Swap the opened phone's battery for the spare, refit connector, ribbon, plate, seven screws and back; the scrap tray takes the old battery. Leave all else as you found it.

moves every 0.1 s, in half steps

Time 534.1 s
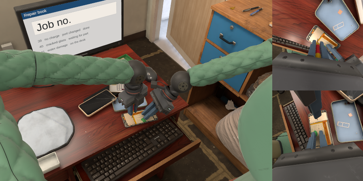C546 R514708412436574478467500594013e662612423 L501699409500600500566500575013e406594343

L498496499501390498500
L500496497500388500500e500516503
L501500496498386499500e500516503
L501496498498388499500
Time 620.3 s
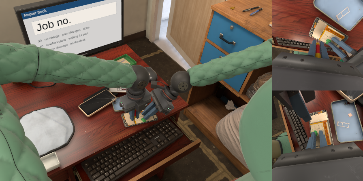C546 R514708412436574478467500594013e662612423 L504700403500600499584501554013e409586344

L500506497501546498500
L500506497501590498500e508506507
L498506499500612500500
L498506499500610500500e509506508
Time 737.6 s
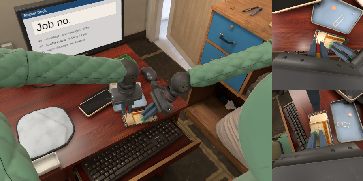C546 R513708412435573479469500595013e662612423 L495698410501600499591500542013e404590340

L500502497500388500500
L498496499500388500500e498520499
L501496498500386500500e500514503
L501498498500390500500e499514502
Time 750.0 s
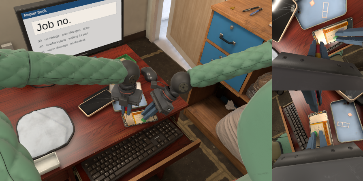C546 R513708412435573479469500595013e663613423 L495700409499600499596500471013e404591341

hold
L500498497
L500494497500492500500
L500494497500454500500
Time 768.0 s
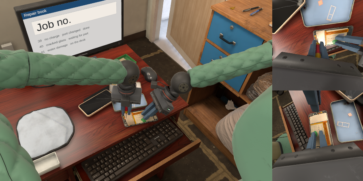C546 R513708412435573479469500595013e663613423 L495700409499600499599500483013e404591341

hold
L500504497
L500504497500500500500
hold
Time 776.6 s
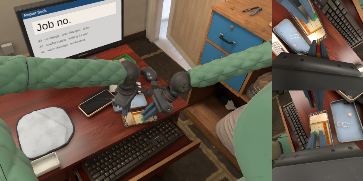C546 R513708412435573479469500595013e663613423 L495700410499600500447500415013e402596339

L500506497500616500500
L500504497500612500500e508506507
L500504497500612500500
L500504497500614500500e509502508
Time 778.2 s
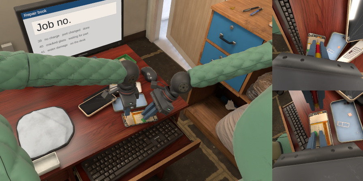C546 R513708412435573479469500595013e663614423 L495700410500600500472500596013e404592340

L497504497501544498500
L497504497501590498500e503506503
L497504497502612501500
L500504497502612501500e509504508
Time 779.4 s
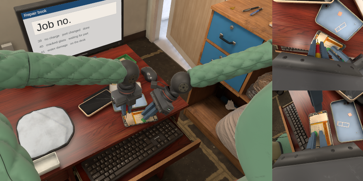C546 R513708412435573479469500595013e663613423 L495700410500600499585500552013e404592341

L498504499503588500500e508506507
L498504499501608498500
L498504499501608498500e505506504
L500504497501574498500
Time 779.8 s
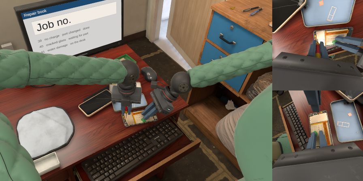C546 R513708412435573479469500595013e663613423 L495700410500600499599500485013e404591341

L500504497502532501500
hold
hold
R503492497 L500490497501500498500
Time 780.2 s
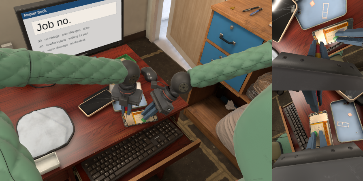C546 R513708412435573479469500595013e663614423 L495700410499600499596501471013e405590341

R510478498 L498476499
R534470506501502498500e530482484 L502466504500494500500
R559472511501504498500e549480471 L508466512500486500500
R565478514e552484468 L520472541500478500500
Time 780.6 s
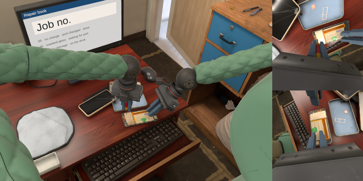C546 R518704413436574480470500595013e671610419 L495696411500600499596500473013e405587341

R556484511500502500500 L531478571500474500500
R539488510500502500500 L538486591500474500500
R526494507 L538498594500474500500e569530554
R511496502 L538510591503474500500e576532555
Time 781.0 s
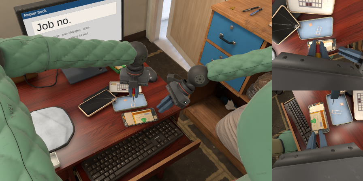C546 R530701416436574481472500596013e679608413 L503693429500600498600500494013e416590350

R503496497e497504503 L533518581503474500500e570534550
L524522555503478500500
L512518529503482500500
L502516504
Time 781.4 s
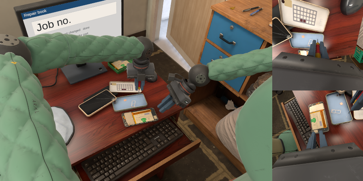C546 R530701416436574481472500596013e680608413 L508697442500600499599500510013e426595357

hold
hold
hold
hold
hold
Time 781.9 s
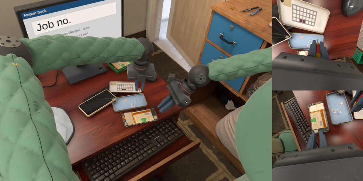C546 R530701416436574481472500596013e680608413 L509698442500600500599500511013e426595357

hold
Re491492508 L500502500500508500500
L502506501500514500500
L502508501500510500500
L500510497
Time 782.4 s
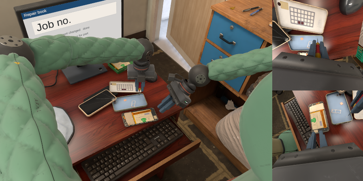C546 R530701416436574481472500596013e679607413 L509700442500600499600500505013e427596358

L498502499
R500496497 L500502497
hold
L500500497
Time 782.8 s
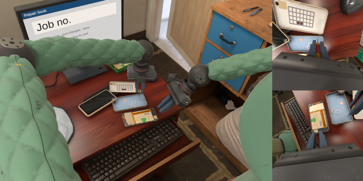C546 R530701416436574481472500596013e679607413 L509701443500600499600500505013e428597358

hold
hold
hold
hold
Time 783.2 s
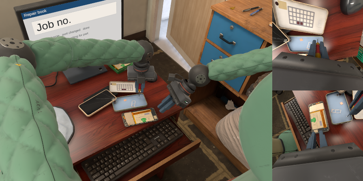C546 R530701416436574481472500596013e679607413 L509701443500600499600500505013e428597358

hold
hold
L498498496
hold
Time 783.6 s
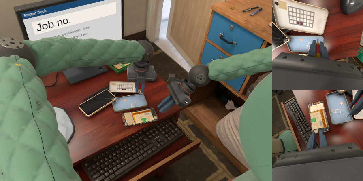C546 R530701416436574481472500596013e679607413 L509701443500600499600500505013e427597358

hold
hold
hold
hold
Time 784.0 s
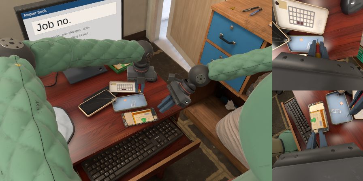C546 R530701416436574481472500596013e679607413 L509701442500600499600500505013e427597358

hold
hold
L500492497
L500486497
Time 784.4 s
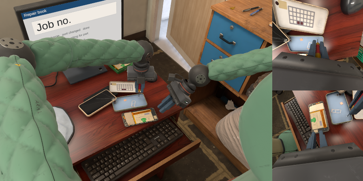C546 R530701416436574481472500596013e679607413 L509701442500600499600500505013e427597358

L498480499
L498476499
L500482497
hold
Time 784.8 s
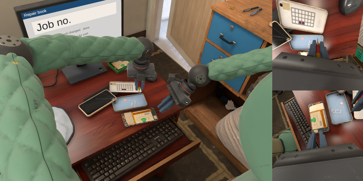C546 R530701416436574481472500596013e679607413 L509697443500600499600500505013e427595357

hold
hold
hold
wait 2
L500496497500478500500e512508508
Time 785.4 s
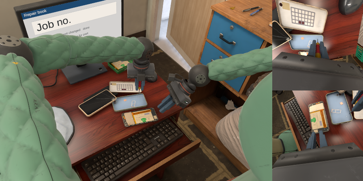C546 R530701416436574481472500596013e679607413 L509697442500600499600500506013e427595357

L500496497500452500500
L500498497500426500500e513504506
L500500497500406500500
L498496499502398501500e513504509
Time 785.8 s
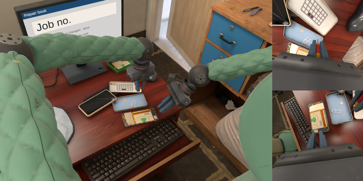C546 R530701416436574481472500596013e679607413 L509698442500600499580500560013e427594358

Re493502505 L498496499502396501500e516500506
L500498497500394500500e518498510
L500504494500392500500
L498494499500392500500e512500508
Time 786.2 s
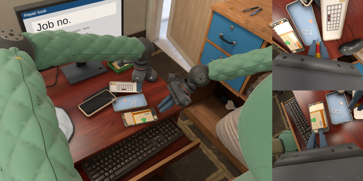C546 R530701416436574481472500596013e679607413 L509698442500600500515500599013e428591358

Re493504505 L498500496500394500500
L500498497500396500500e518502510
L500502497500396500500
L500492500502396501500e515496507
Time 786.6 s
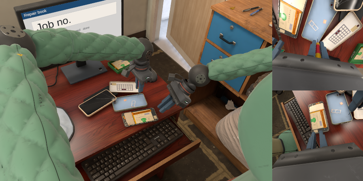C546 R530701416436574481472500596013e679607413 L508698443500600500443500582013e429589359

L500498497500398500500e516500509
L500496497500418500500
L500498497500440500500e515502507
L500498497500466500500
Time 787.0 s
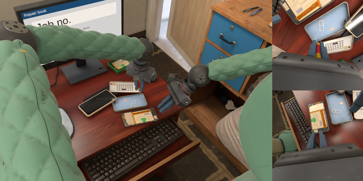C546 R530701416436574481472500596013e679607413 L509699442500600500408500540013e431586359

hold
hold
hold
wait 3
L500498494501488498500
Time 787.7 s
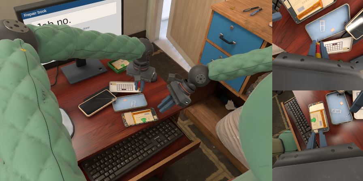C546 R530701416436574481472500596013e679607413 L509699442500600500407500538013e431586359

L498502493501478498500
L498504493500484500500
L500504494
L501504496
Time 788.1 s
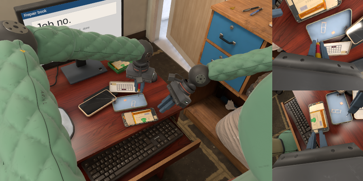C546 R530701416436574481472500596013e679607413 L508700442500600500404500529013e431586359

L500502497
L500500497
L500500497
hold
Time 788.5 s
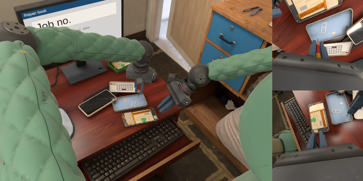C546 R530701416436574481472500596013e679607413 L509701442500600500404500529013e431587359

hold
hold
hold
hold
L498498499
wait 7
L500492497
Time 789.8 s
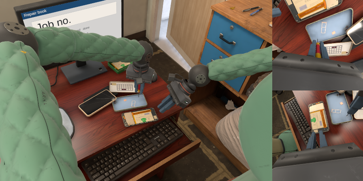C546 R530701416436574481472500596013e679607413 L508701442500600500404500529013e431587359

L498486496
L498480496
L500476497
hold
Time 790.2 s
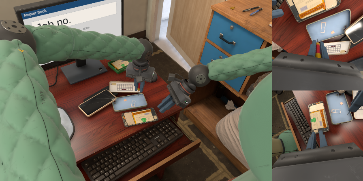C546 R530701416436574481472500596013e679607413 L508698442500600500404500529013e430586359

L500490497
L500496497
hold
hold
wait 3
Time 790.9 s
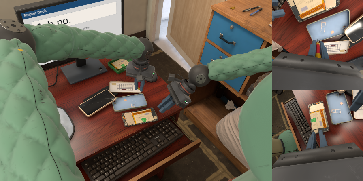C546 R530701416436574481472500596013e679607413 L508697442500600500404500529013e430585359

L498490496502520501500e510504506
L497484492502546501500e503506503
L493480481500574500500e487512494
L486482470500592500500e478514489
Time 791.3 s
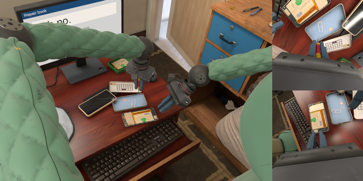C546 R530701416436574481472500596013e679607413 L508696441500600500413499549013e428584358

L478482458500602500500e470506482
L475486449500602500500e464504477
L472488441500602500500e457508473
L470492434500602503500e460502473
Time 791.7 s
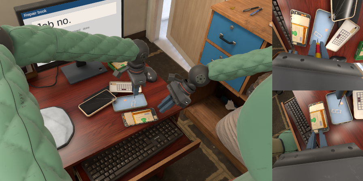C546 R530701416436574481472500596013e679607413 L504693432500600501469499595013e419583351

L469498426507596514500e468482475
R497498497 L474502420519592527500e486458483
R485492495 L480504422533576544500e516438500
R470492492 L484510423543562558500
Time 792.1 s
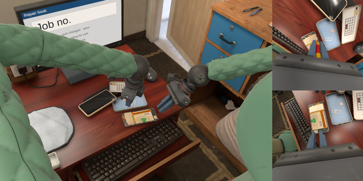C546 R530701416436574481472500596013e679607413 L498693417490599513537492593013e415573347

R450490491 L489518427550548567500
R435490489 L492522435552536571500
R442502487 L493528444552526571500
R459516483e451510529 L494530452552518568500
